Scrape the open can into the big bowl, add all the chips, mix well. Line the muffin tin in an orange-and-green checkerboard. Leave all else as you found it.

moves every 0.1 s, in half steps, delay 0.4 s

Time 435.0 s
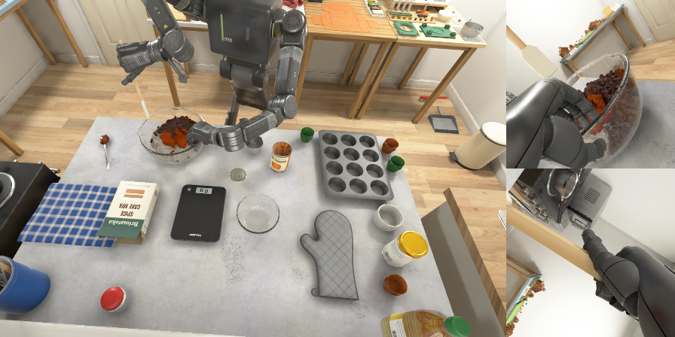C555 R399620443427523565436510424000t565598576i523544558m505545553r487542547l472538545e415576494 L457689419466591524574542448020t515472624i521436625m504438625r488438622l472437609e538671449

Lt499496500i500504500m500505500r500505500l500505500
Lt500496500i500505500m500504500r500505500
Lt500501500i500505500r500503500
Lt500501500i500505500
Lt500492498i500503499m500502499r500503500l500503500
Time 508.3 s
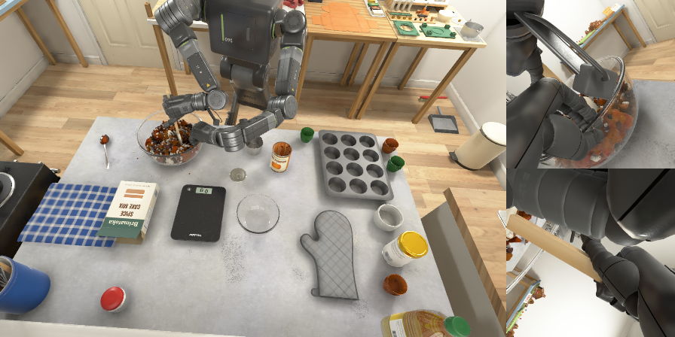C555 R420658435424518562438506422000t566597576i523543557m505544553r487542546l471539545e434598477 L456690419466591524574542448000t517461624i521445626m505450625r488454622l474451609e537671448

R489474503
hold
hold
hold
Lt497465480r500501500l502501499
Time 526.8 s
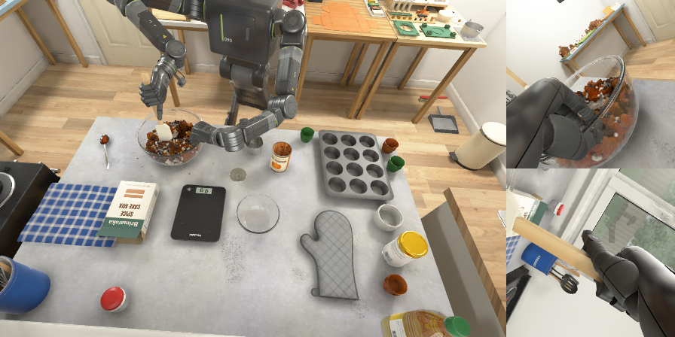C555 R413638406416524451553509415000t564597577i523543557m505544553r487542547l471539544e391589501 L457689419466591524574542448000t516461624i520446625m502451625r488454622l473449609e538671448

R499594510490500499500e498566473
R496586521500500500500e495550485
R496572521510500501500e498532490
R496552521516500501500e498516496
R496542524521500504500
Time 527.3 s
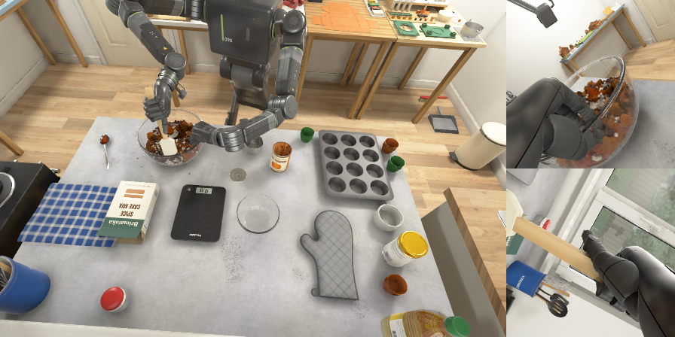C555 R417648395421522443559503419000t564598577i523543557m505544553r487542547l471539544e393601493 L457689419466591524574542448000t517461624i520446625m502451625r488454622l473449609e538671448

R495530531526500505500e495496506
R494522538530498506500e483498515
R492518555528498505500e475494523 Lt495466481m503511493r500502499l500501500
R488514571524498504500e475482529
R488502582 Lm502512493l503501499
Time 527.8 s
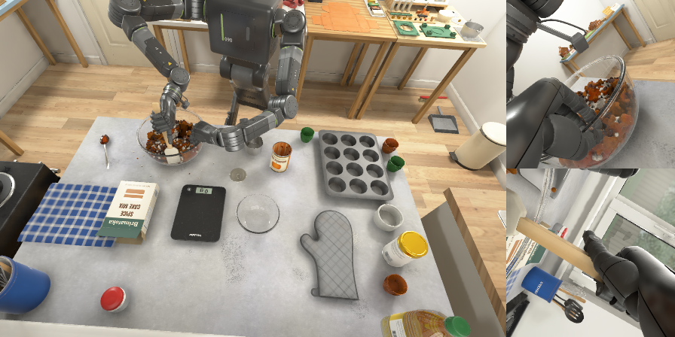C555 R417661400420526445558510420000t563598577i523544558m505544553r487542547l471539544e392604493 L457689419466591524574542448000t517460624i520446625m502451625r488454622l473449609e538671449

R487482581
R488448574506500503500 Lm499513492r501504498
R489416567500500503500 Ll501500500
R492396561496500502500e476440566
R492392561494498500500e478442573 Ll500499500
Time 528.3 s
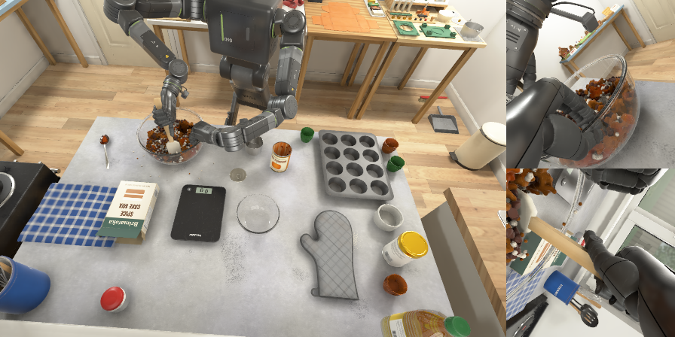C555 R415663413420532449559521422000t562599576i523545559m506545554r488542547l472538544e385601500 L457690419466591525574542447000t517460624i521446625m505450625r487453622l474449609e538671449

R490410581494500500500e471456580
R486436599494500500500e464476587
R487494590503500503500e472498559 Ll498500500
R492544561511500502500e484514520
R498584523514502502500e498532473
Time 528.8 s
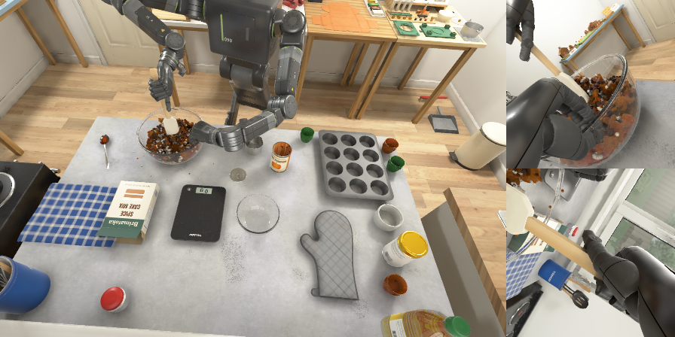C555 R413642429421530447559517421000t564598576i523544559m506545553r488542547l472538544e377590518 L457689419466591525574542447000t517460624i521446625m505450625r487453622l475448609e538671448

R501598493e499556449
R504592481500502500500e494578448 Ll500501500
R504568484490500499500e493574463
R505550489483500498500e496560472
R504534484479500496500e501546476 Ll503502499
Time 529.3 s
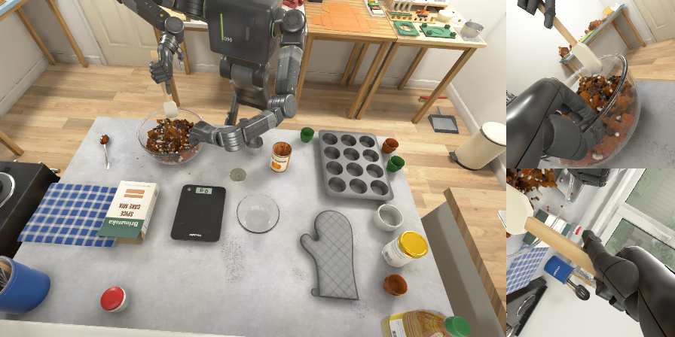C555 R411648444420531448559521422000t564598576i523544559m506545553r488542547l472538544e373595520 L457690419466591524574542448000t517461624i521446625m505450625r487453622l472448609e538671448

R504520476473500497500e505542474
R505510466470500497500
R507506449472500498500 Ll500499500
R511500433476498499500
R513490422480490501500
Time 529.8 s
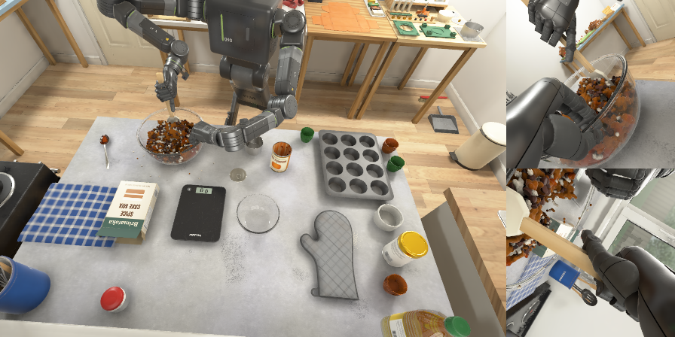C555 R411662439421528446559513420000t566597577i523543557m505544553r487542546l471539544e373608514 L457689419466591524574542448000t517461624i521446625m505450625r487453622l474449609e538671448

R513478422484482502500e515494481 Lt496466481m500512493l499500500
R507478446487486502500e510494490
hold
hold
hold
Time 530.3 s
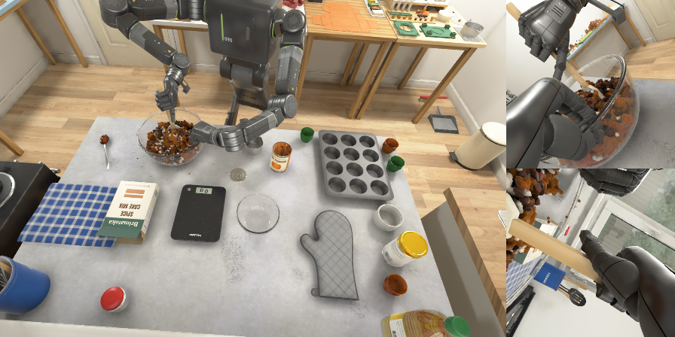C555 R414663425424522439563502422000t567596577i523542556m505544552r487542547l471539545e376611508 L457689419466591524574542448000t517461624i521446625m505451625r488454622l474448609e538671448

hold
R504456476496490502500
R509416453503478503500e501444520
R512388437504472504500e506424522
R512392443506474503500e511428521
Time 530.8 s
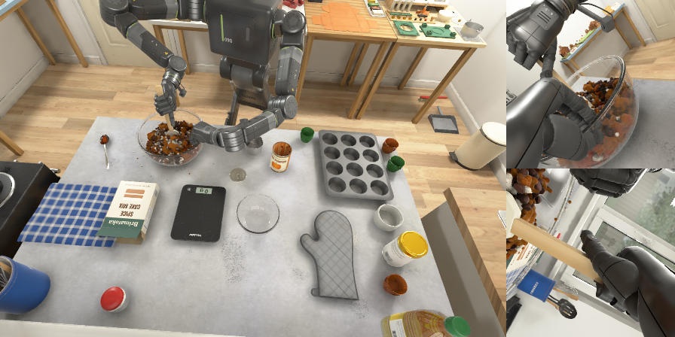C555 R415661420427520435567501426000t566596577i523542557m505544553r487542547l471539545e377610507 L457689419466591524574542448000t517461624i521446625m504451625r488454622l473449609e538671448

R509430464503482503500e510456512
R504466487500492500500e504480507
R501494501
hold
hold
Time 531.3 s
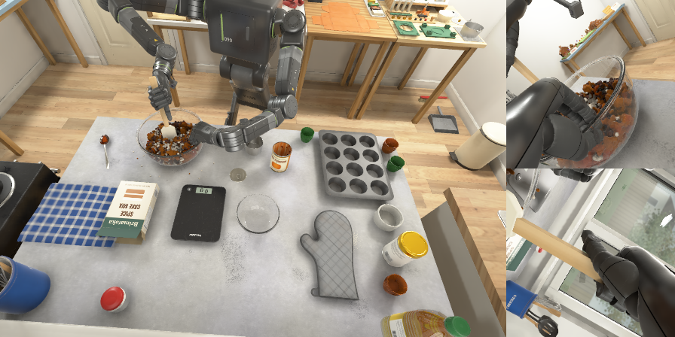C555 R417642408439522424579507439000t565597577i523543557m505544553r487542547l471539544e378595512 L457689419466591524574542448000t517461624i521446625m504451625r488454622l473449609e538671448

hold
hold
hold
hold
hold
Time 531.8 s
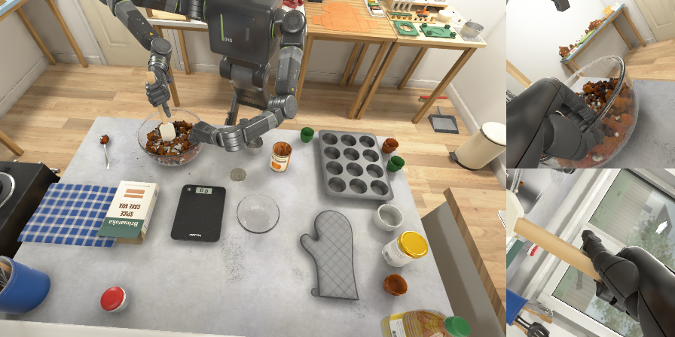C555 R418640407440522423580507440000t564597577i523543557m505544553r487542547l471539544e378595512 L457689419466591524574542448000t517461624i521446625m504451625r488454622l473449609e538671448

hold
hold
hold
R525486499498490496500
R548484496495480490500
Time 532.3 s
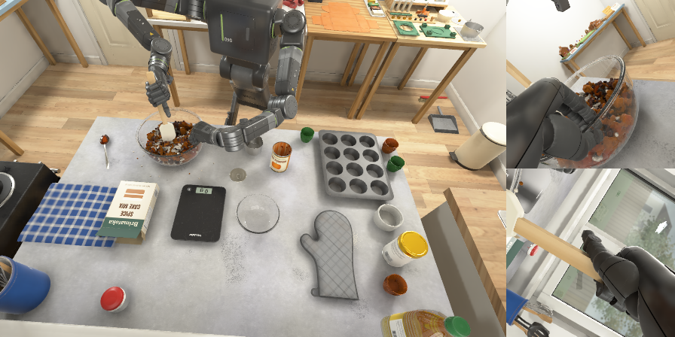C555 R418640407440522423580507440000t564597577i523543557m505544553r487542547l471539544e378595512 L457689419466591524574542448000t517461624i521446625m504451625r488454622l473449609e538671448

R541518500484482482500
R516566504472492477500e464630491
R507590496474500478500e481632479
R514584483483500486500e506600467
R519572480501498501500
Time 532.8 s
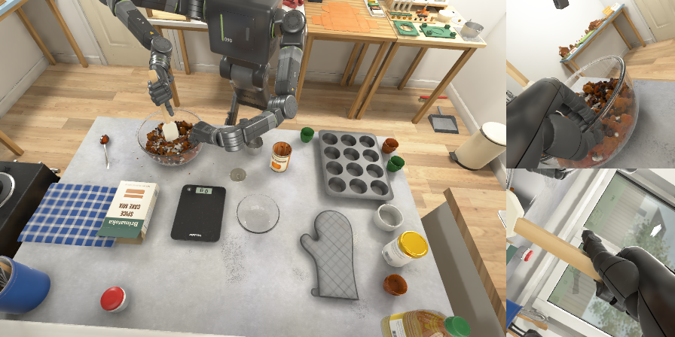C555 R424639406448522418585502447000t564597577i523543557m505544553r487542547l471539544e377600511 L457689419466591524574542448000t517461624i521446625m504451625r488454622l473449609e538671448

R515560487513500512500
R510550495522500518500
R503540503525500521500
R495528511530500523500
R489522520533500526500
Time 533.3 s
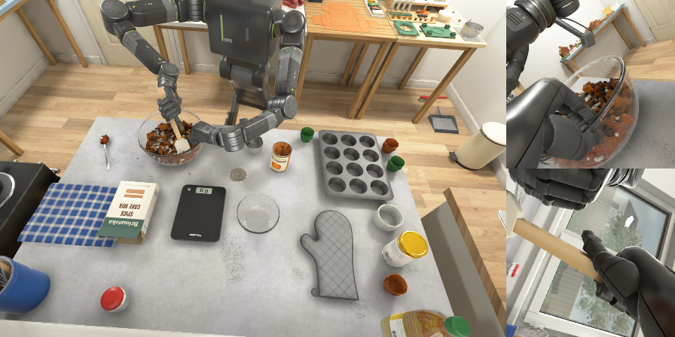C555 R426657403451518415585488449000t564597577i523543557m505544553r487542547l471539544e377619505 L457689419466591524574542448000t517461624i521446625m504451625r488454622l473449609e538671448

R478520532533500526500
R470516540529500525500
R459504552e483464536
R455486559e462484558
R455452559503498506500e453486576
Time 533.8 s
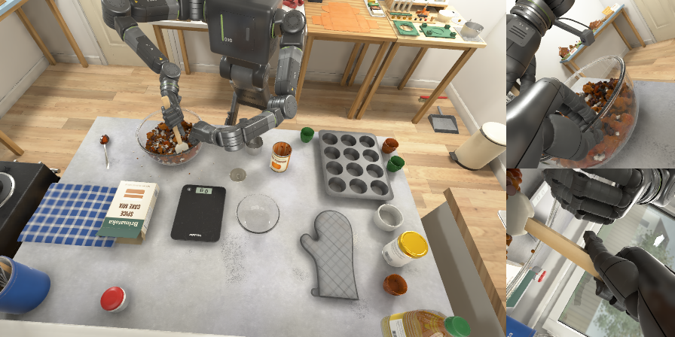C555 R426663404447528420585512448000t562599576i523544559m505545553r488542546l472538544e381607503 L456690419466591525574542448000t517460623i521446626m504451625r488454622l473449609e537671448

R461418554499498501500e463468580
R465396549496498499500e473450584
R465392549496498499500
R454410564496498499500e469480608
R443438578496500499500e460520621
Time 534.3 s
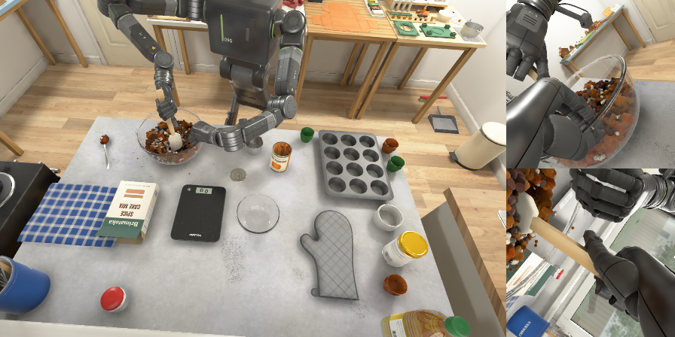C555 R417658416445530422584520449000t563598576i523545559m506545554r488542547l472538544e372603517 L456690419466591525574542447000t517460623i521446626m504450625r487453622l473449609e538671448

R448492569503500503500e466542594
R466540545509500508500e480544544
R490584513512500508500e489548495
R507598493e495552465
R515592487499502499500e496558461
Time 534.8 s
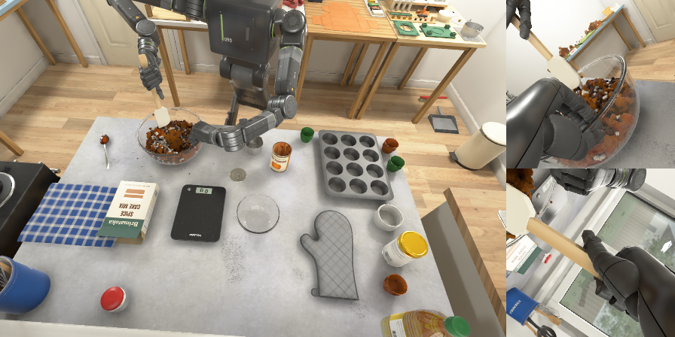C555 R405638431447528420585516449000t564598576i523544559m506545553r488542547l472538544e364601543 L456689419466591524574542448000t517460623i521446625m504450625r487453622l473448609e538671448

R514570488493502493500e496560472
R514550491487500490500
R514532488484500488500
R518522484480500484500
R522512477477500481500
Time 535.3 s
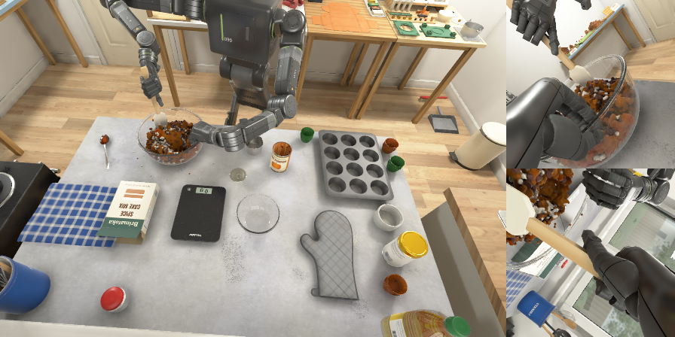C555 R404658433446529421584520450000t565597576i523544558m506545553r488542547l472538544e363614539 L457690419466591524574542448000t517460623i521446625m504450625r487453622l473448609e538671448

R531506464477500484500
R542502449480500486500
R551494441
R551478441e527502424
R546440445496502499500
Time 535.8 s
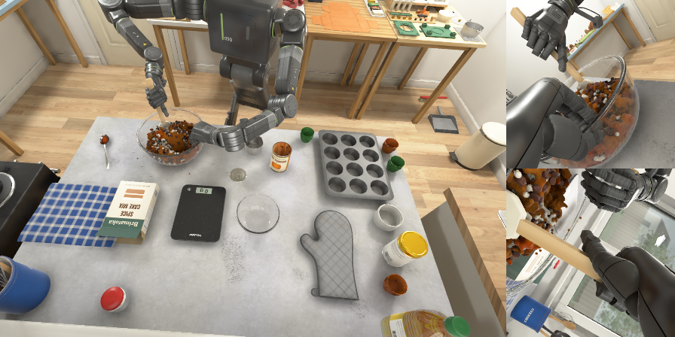C555 R407664428449525418585505448000t566596577i523542557m505544553r487542547l471539544e363625535 L457689419466591524574542448000t517461624i521447625m504451625r488454622l473449609e538670448

R542410452499502501500
R538388456500502503500
R536390465501502501500
R528414494503502494500
R518454522502500486500e498474511
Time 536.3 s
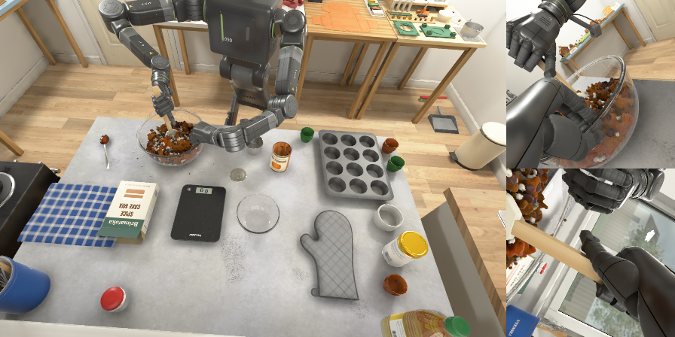C555 R418659415450524417586503449000t566596577i523542557m505544553r487542547l471539545e369620519 L457689418466591524574542448000t517461624i521447625m504451625r488454622l473449609e538671448

R497520533493500469500e477544528
R481576523485500458500
R488610510483500457500
R507602498486500468500
R528576491496500493500
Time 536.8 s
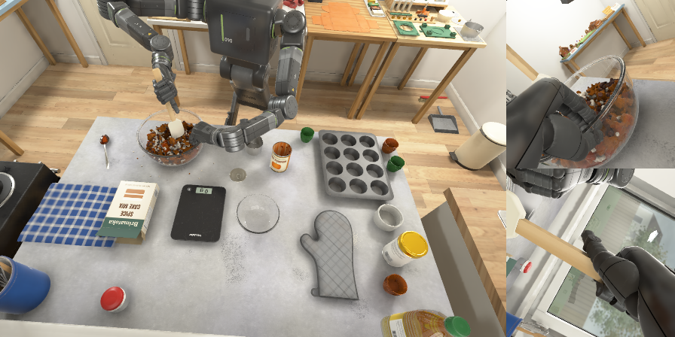C555 R425640412450528418586501448000t564597577i523543557m505544553r487542547l471539544e371610517 L457689419466591524574542448000t517461624i521447625m504451625r488454622l473449609e538671448

R539552488505500518500
R538528489511500535500e528468444
R529518492515500542500
R514512497518500545500
R497506503517500546500
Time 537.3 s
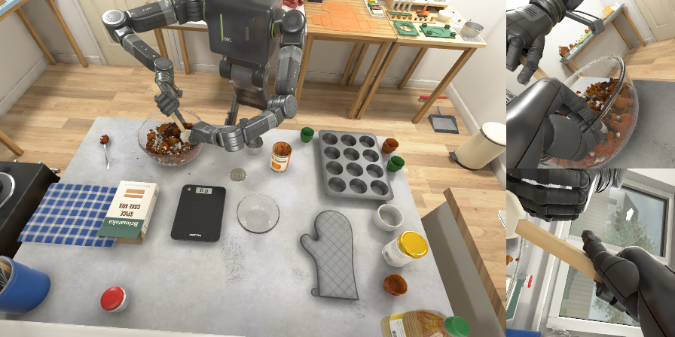C555 R425661412457531416583477449000t564597577i523543557m505544553r487542547l471539544e370633516 L457689419466591524574542448000t517461624i521447625m504451625r488454622l473449609e538671448

R476504511515500545500
R461502515514500541500
R444494521509500528500
R437478526
R436448527500500506500e471456560
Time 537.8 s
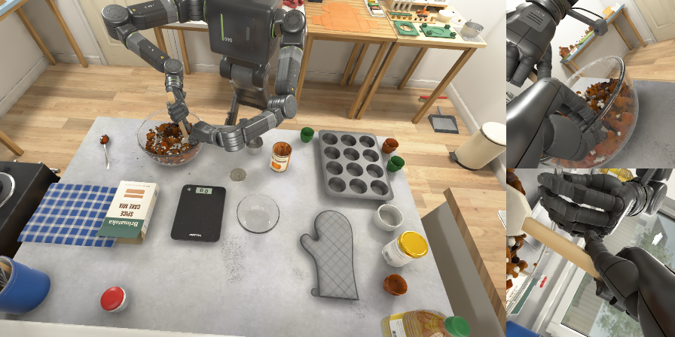C555 R430663411448527419585510449000t562599576i523544558m505544553r487542547l472539544e375620507 L456689419466591524574542448000t517461623i521446625m504451625r488454622l473449609e537671448

R441418524499500499500
R445396523496500496500
R447394524497500494500i500501498
R430412530497500494500
R413438536497500494500
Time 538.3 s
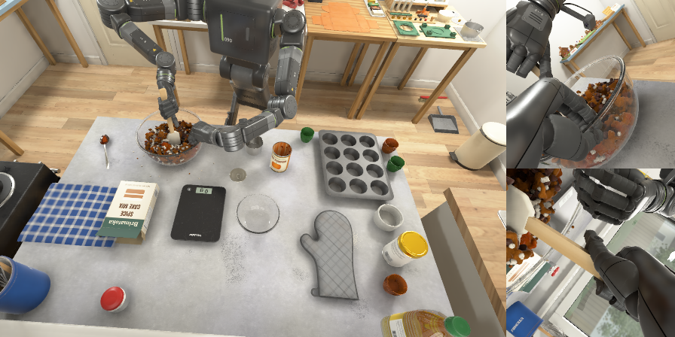C555 R417658416445525420583521449000t563599576i523544558m506545553r488542547l472539544e370611519 L456689419466591524574542448000t517461623i521446625m504451625r488454622l473449609e538671448

R432492529501500501500
R469540515506500511500
R504582501506500514500e501528473
R518598495
R521590495499500499500
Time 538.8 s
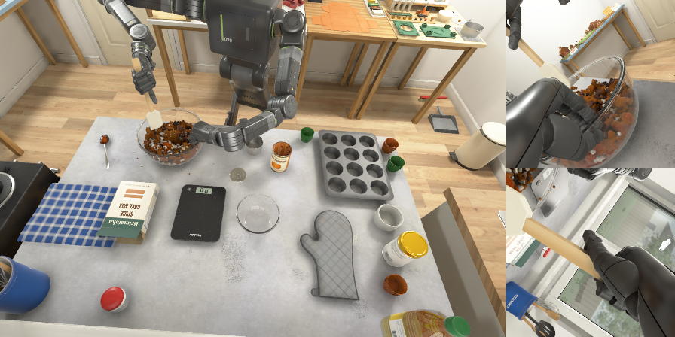C555 R399638423446525420584515448000t563598576i523544558m505545553r488542547l472539544e364605539 L456689419466591524574542448000t517461623i521446625m504451625r488454622l473449609e538671448

R517570497497500492500
R517552497494500486500
R518538495492500482500
R514528497491500475500
R514520497488500472500
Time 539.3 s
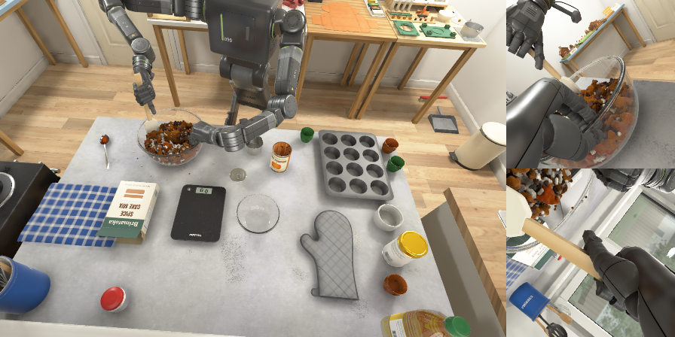C555 R400657423445524420583521449000t563598577i523544558m505544553r488542547l472539544e364616533 L457689419466591524574542448000t517461623i521446625m504451625r488454622l473449609e538671448

R531514491488500475500
R555506480489500479500
R574496474
R576478472e522502439
R569442477496500499500e524464440
